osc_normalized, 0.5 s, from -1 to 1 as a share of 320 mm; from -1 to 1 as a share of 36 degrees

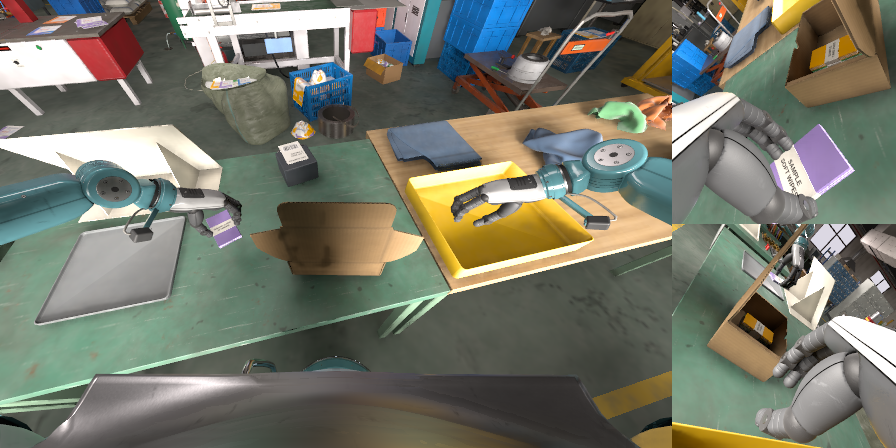R 439 -302 969, 4 26 -97, 17 95 26, 35, tips 15 22 124, 21 72 125, 4 72 125. L 451 278 924, 1 -1 -100, -61 79 -1, 50, tips 14 -11 124, 21 -76 125, 5 -77 125. Base. Head 0 54. Camera 132 0 1378, 58 0 -81, 0 -100 0

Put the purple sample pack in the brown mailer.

[0.000, 0.000, 0.000, 0.000, 0.000, 0.000, 0.27, 0.000, 0.000, 0.000, 0.000, 0.000, 0.000, 0.000, 0.000, 0.000, 0.038, -0.231, 0.012, 0.006, -0.004, -0.573, 0.26, 0.006, -0.009, -0.003, -0.001, 0.004, -0.001, 0.000, 0.003, 0.000, 0.000, 0.000, 0.000, 0.000, 0.000]
